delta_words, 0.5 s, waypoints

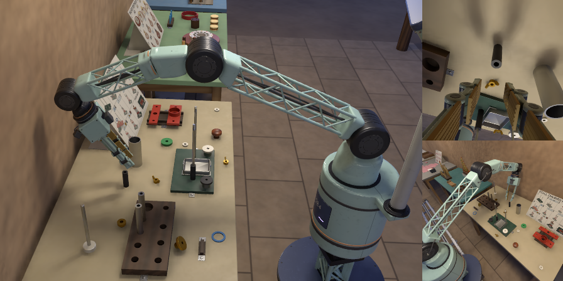R -283 1048 1369, 49 86 11, -24 1 97, 44. Base. Camera 1185, 2 57 82, 100 -4 0

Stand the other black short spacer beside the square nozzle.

R left 14 down 3 near 3 tipaway 0 B500500500
